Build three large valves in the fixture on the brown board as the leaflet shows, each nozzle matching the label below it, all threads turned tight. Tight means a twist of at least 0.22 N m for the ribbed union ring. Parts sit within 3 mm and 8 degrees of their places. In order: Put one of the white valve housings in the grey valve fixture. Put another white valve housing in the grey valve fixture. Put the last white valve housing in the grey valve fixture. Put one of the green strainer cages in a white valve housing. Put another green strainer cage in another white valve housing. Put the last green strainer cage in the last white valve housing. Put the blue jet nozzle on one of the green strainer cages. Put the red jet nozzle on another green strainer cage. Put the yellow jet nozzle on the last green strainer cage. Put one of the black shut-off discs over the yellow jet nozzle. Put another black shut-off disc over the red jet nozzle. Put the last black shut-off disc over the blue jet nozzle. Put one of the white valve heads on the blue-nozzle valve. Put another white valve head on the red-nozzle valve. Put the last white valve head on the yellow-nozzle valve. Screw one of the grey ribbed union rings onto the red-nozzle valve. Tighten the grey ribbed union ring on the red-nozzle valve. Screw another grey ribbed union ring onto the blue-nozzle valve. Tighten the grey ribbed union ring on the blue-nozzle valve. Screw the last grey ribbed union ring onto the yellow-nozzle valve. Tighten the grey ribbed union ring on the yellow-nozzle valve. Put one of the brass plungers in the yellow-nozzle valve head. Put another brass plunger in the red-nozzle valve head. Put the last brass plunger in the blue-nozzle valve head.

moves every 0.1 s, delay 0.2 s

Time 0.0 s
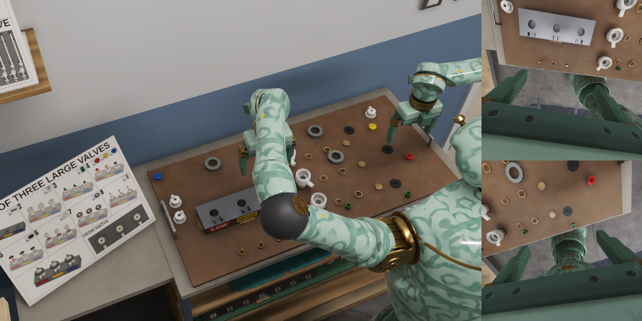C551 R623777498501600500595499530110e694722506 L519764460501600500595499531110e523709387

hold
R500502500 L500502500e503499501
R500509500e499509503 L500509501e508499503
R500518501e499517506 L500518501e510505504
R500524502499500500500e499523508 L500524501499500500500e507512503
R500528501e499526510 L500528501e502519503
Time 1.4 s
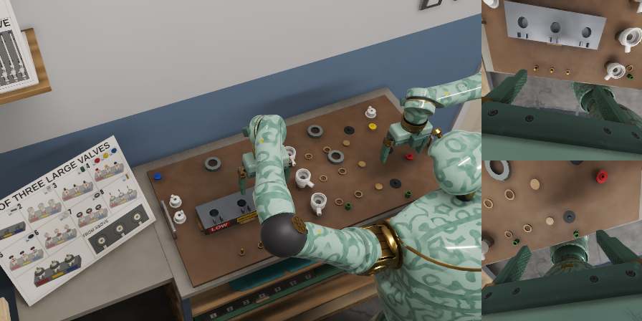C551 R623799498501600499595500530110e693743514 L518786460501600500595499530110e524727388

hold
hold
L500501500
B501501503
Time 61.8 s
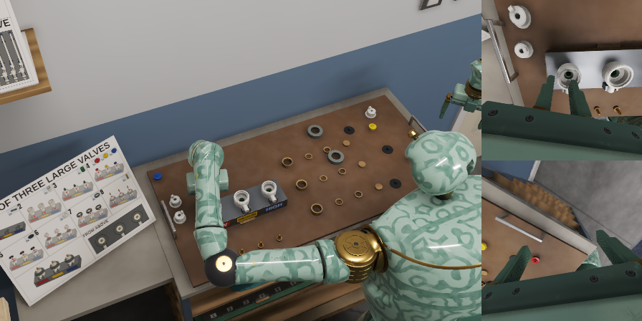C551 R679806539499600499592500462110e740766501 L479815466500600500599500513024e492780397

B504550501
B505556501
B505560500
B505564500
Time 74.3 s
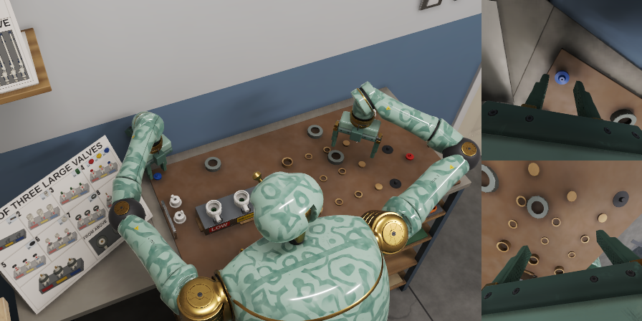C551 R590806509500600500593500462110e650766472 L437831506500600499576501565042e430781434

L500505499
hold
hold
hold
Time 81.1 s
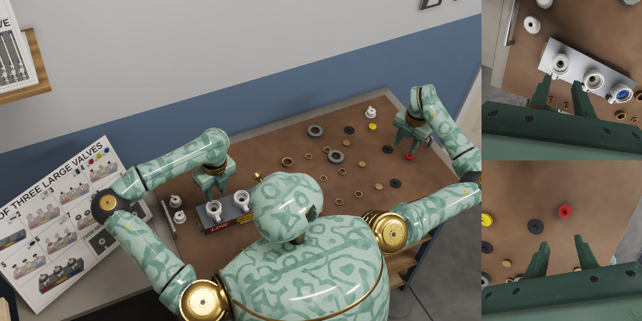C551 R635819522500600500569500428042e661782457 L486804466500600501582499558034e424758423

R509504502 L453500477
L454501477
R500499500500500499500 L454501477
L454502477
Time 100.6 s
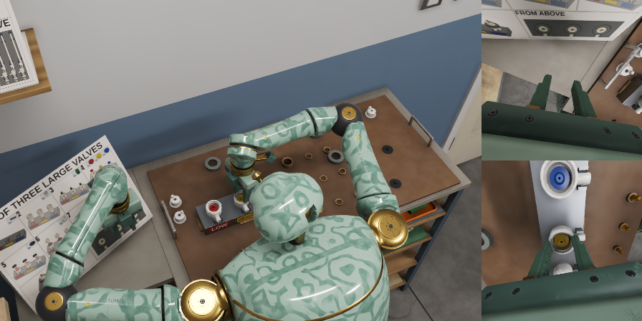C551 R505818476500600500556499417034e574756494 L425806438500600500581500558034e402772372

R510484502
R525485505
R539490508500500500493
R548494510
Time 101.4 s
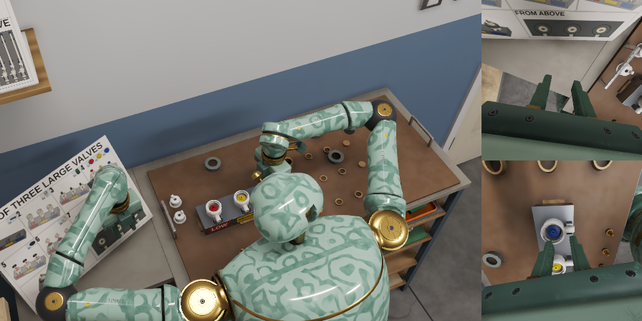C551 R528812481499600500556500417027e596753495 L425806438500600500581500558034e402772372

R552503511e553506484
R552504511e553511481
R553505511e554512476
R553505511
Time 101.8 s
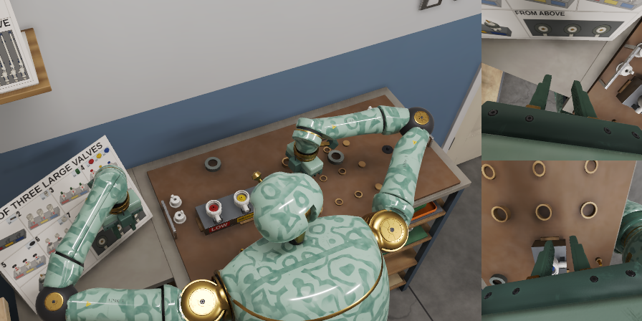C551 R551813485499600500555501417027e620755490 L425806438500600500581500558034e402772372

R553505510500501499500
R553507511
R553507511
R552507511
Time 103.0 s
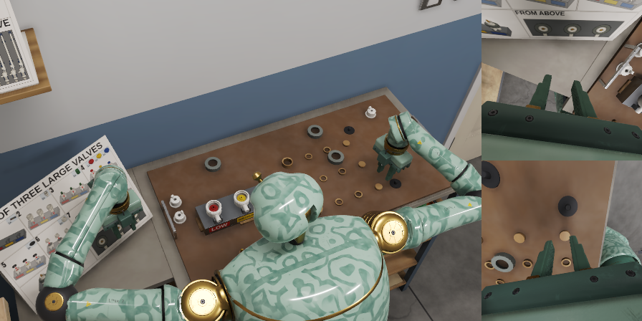C551 R618823498499600500554501416027e664788448 L425806438500600500581500558034e402772372

R519507504e503499491
R510503503e500500498
hold
R501500499
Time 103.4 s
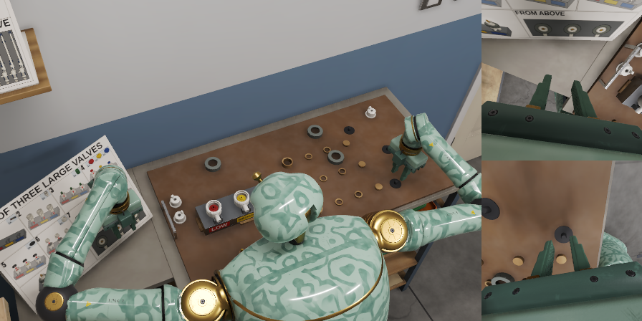C551 R629827501499600500554500416027e666790442 L425806438500600500581500558034e402772372

hold
hold
R497503497
R495506495
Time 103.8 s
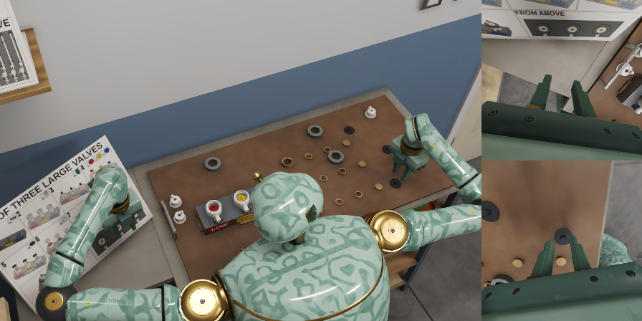C551 R629827501500600500554500416027e666790442 L425806438500600500581500558034e402772372

R496509496
R499511498
R500512499
R500512500
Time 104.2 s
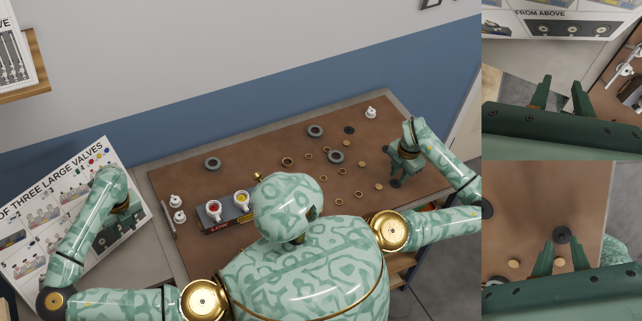C551 R627830499500600500554500416027e666791441 L425806438500600500581500558034e402772372

R500509500
R501505500
hold
R500500499
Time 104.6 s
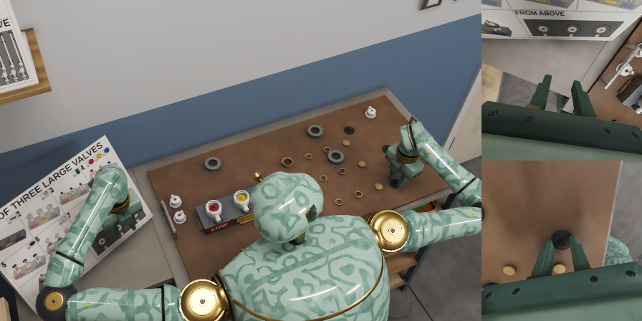C551 R627834500500600500554500416027e666792440 L425806438500600500581500558034e402772372

hold
hold
R500500500500500500473
hold
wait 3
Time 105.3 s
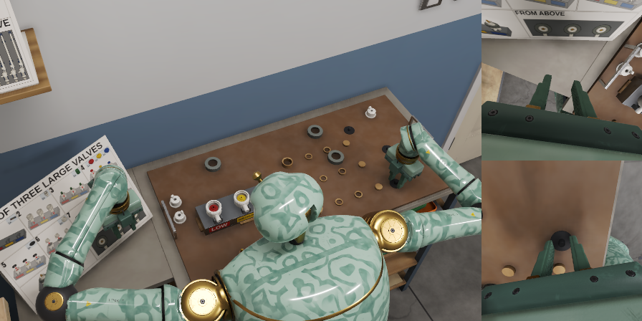C551 R627835499500600500554500416027e667792440 L425806438500600500581500558034e402772372

hold
hold
hold
R498490499
R493482498
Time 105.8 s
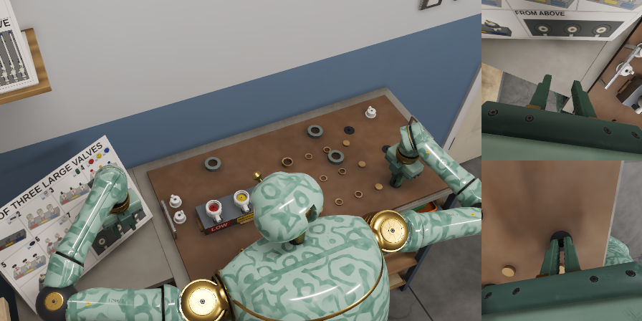C551 R627835499500600500554500416009e667792440 L425806438500600500581500558034e402772372

R478480495e497493514
R463482492e494493522
R454484491
R451486490
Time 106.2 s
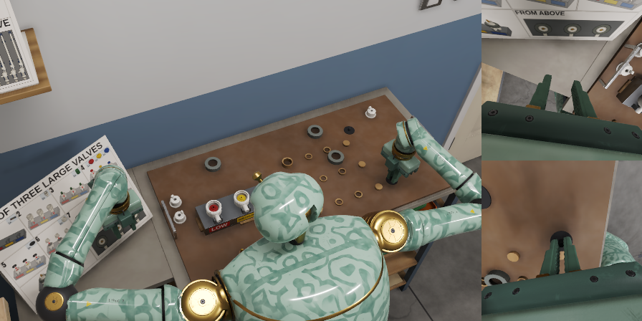C551 R621828498500600500554500416009e666790443 L425806438500600500581500558034e402772372

R449488489499500501500
R448489489
R448490489
R448491489
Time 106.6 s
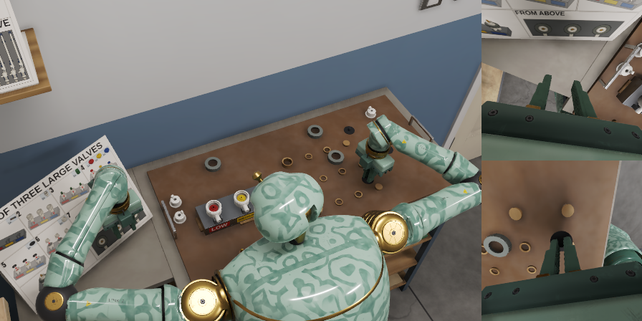C551 R600822494501600500554499416009e661782457 L425806438500600500581500558034e402772372

R448491489
R448492489e463471534
R448493489e460472531
R447492489
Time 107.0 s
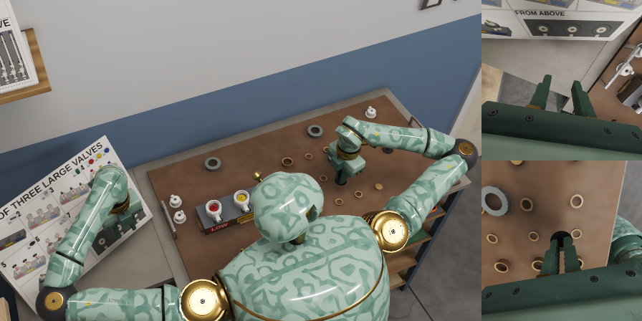C551 R577818490502600500554499416009e649768473 L425806438500600500581500558034e402772372

R447493489499500502500
R447494488
R447494489
R447495489
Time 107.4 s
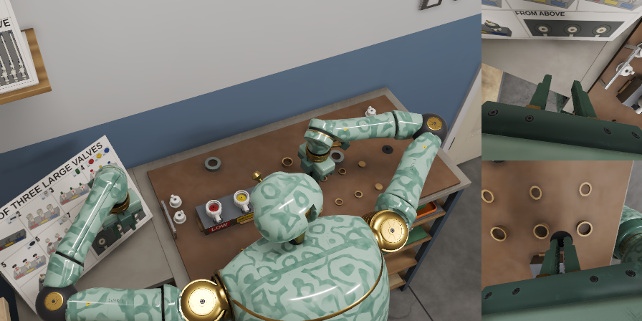C551 R555816486501600500554499416009e629757486 L425806438500600500581500558034e402772372

R448496489
R448496489
R447497489
R448498489
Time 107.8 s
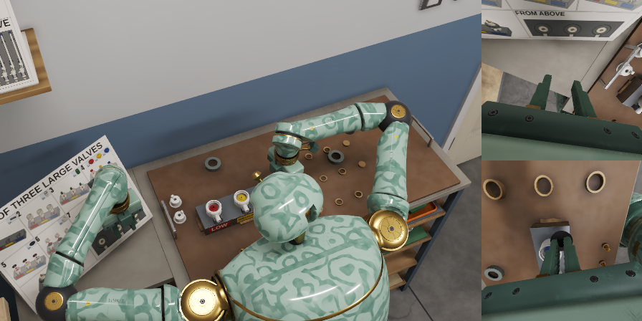C551 R533814481501600500554499416009e606753494 L425806438500600500581500558034e402772372

R452500490
R459502492
R471504494
R481504496
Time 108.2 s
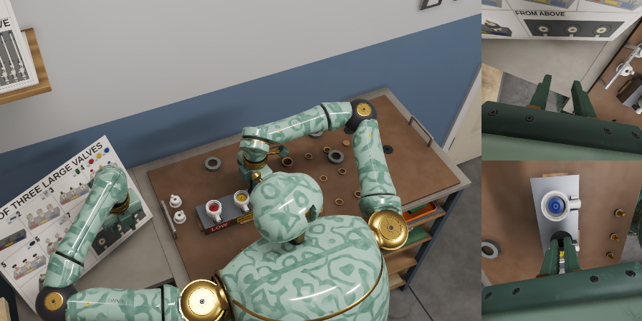C551 R511813477501600500554499416009e583752494 L425806438500600500581500558034e402772372

R491502498
hold
hold
hold
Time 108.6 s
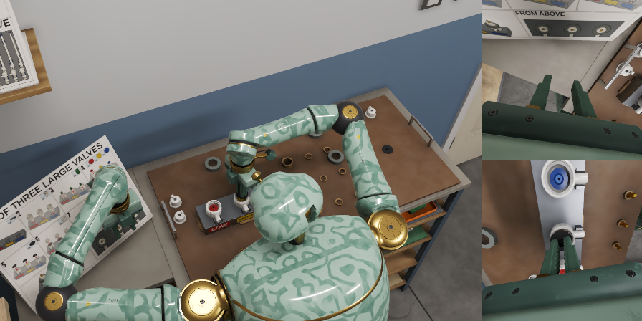C551 R504815476500600500554500416009e574753493 L425806438500600500581500558034e402772372

R500501499
R500502498
R500504498
R500505499
R500504500
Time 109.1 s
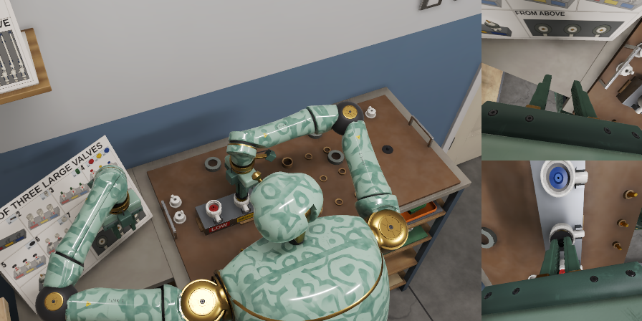C551 R504815476500600500554500416009e574754493 L425806438500600500581500558034e402772372

R500503500
R501502500
R501502499
hold
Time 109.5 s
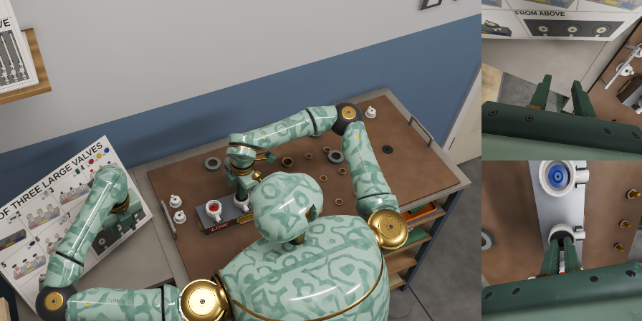C551 R504817476500600500554500416009e574755494 L425806438500600500581500558034e402772372

hold
R500500500500500500510
hold
hold
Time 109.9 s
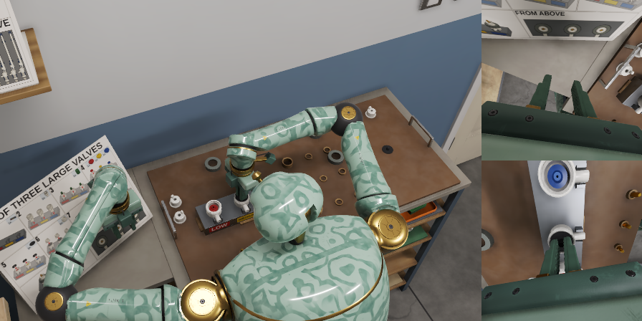C551 R504818476500600500554500416009e574755494 L425806438500600500581500558034e402772372

hold
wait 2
R501489499
R503480502
R515480513
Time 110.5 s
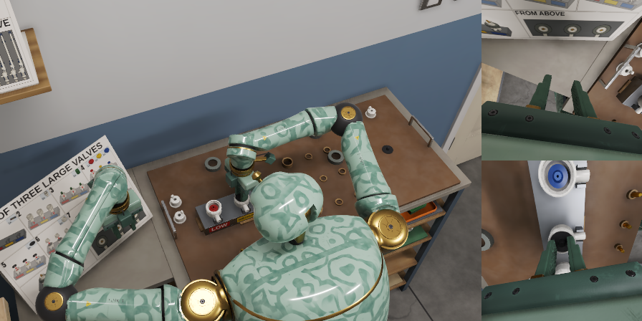C551 R504818476500600500554500416019e574755494 L425806438500600500581500558034e402772372

R529487525500500500508
R538493532
R540498534
R540501535
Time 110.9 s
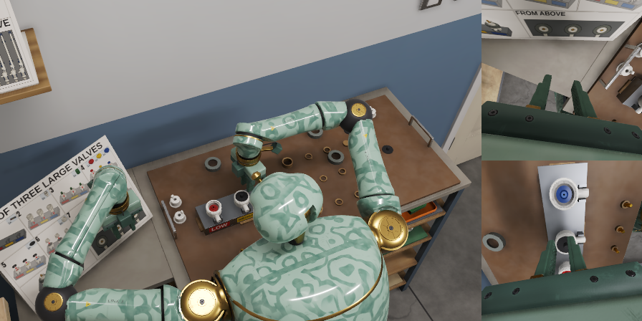C551 R511811481500600500554500416027e582751494 L425806438500600500581500558034e402772372

R541503535
R541505535
R541505535
R540506535
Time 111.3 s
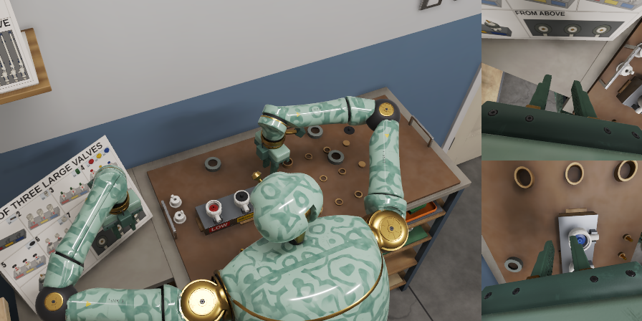C551 R528811496499600499554500416027e600753494 L425806438500600500581500558034e402772372

R540506535
R540507535
R541508536
R541508535
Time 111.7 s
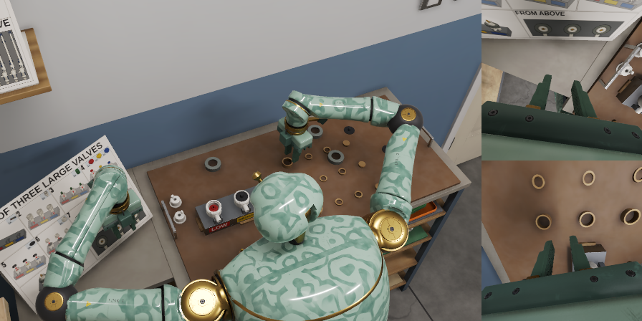C551 R546814511499600499554500416027e615756492 L425806438500600500581500558034e402772372

R541508535
R540508535
R540508535501501499500e510503495
R539509534
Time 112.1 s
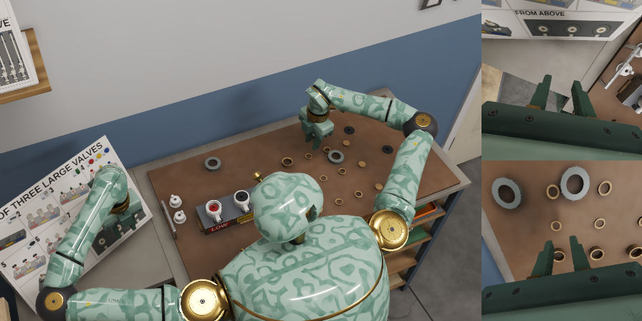C551 R563817526499600499554500416027e625759489 L425806438500600500581500558034e402772372

R540509535
R540509535
R539509534
R536509531
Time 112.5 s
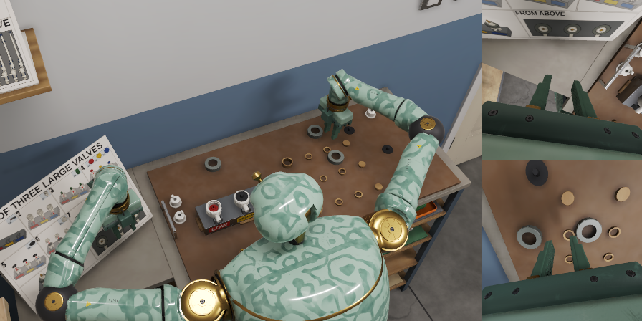C551 R578821539500600499553499415027e629762488 L425806438500600500581500558034e402772372

R531507527
R522505520
R514504513
R506501507
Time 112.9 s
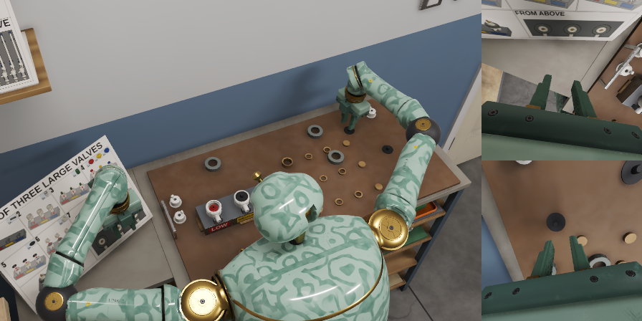C551 R597825555500600499553499415027e627765490 L425806438500600500581500558034e402772372

R502500502
hold
hold
R497503499
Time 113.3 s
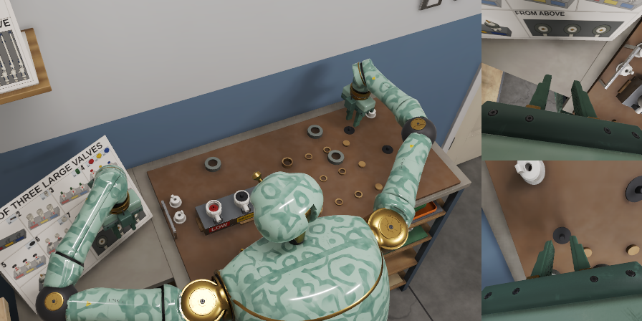C551 R600826558500600499553500415027e625766491 L425806438500600500581500558034e402772372

R495506497501500500500
R496509498
R499511499
R500512500
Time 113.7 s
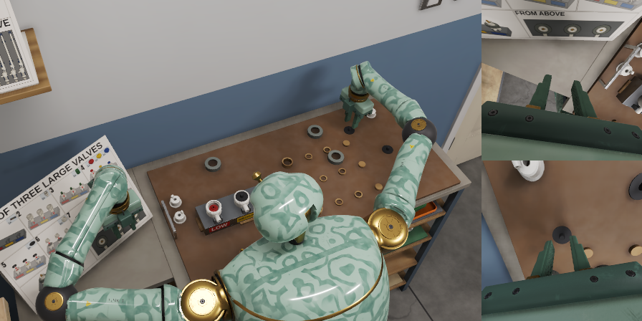C551 R599828558500600500553500415027e626766491 L425806438500600500581500558034e402772372

R500512499
R500508499
R500505499
hold
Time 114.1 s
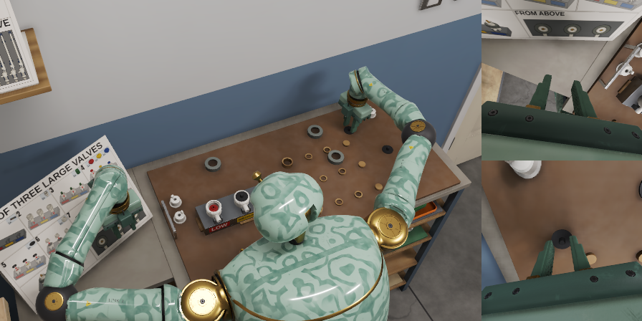C551 R599833558500600500553500415027e626769491 L425806438500600500581500558034e402772372

R500500500
hold
hold
R500499500500500500473
hold
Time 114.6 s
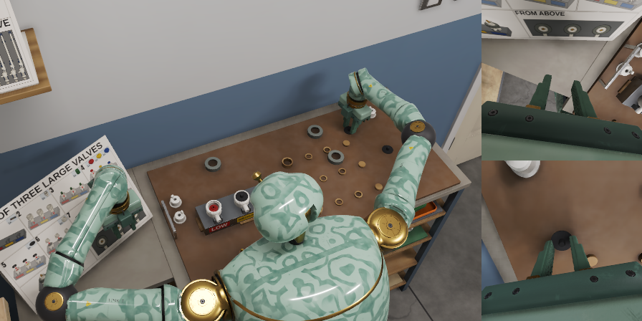C551 R599835558500600500553500415027e626770491 L425806438500600500581500558034e402772372

hold
R501500499
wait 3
R498491498
R494484494
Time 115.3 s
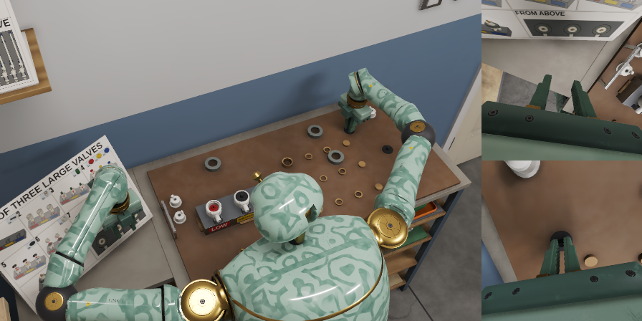C551 R599835558500600500553500415009e626770491 L425806438500600500581500558034e402772372

R482483484
R470486475
R463488470
R461488468
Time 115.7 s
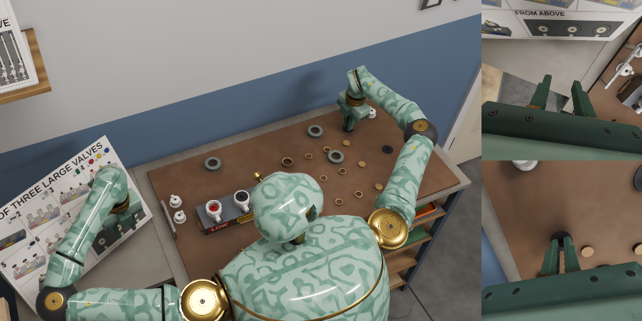C551 R595830555500600501553501415009e628767490 L425806438500600500581500558034e402772372

R461488467
R460489467
R460490467e490490503
R459490466e487489504
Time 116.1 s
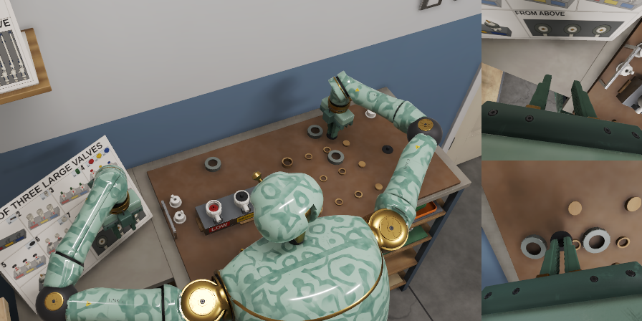C551 R579825541501600501553501415009e628764489 L425806438500600500581500558034e402772372

R459490467499500501500
R460491467
R460492467
R460491467
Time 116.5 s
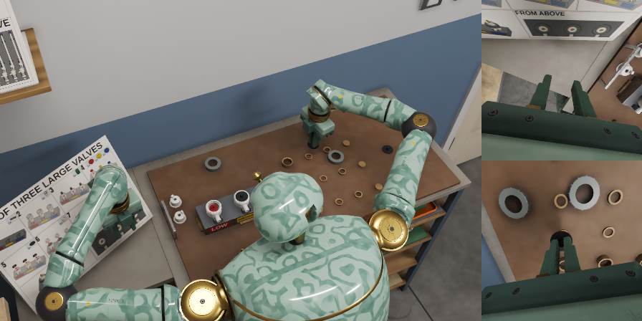C551 R561820528500600501553501415009e623759490 L425806438500600500581500558034e402772372

R459491467
R460492467
R460493466
R460493467
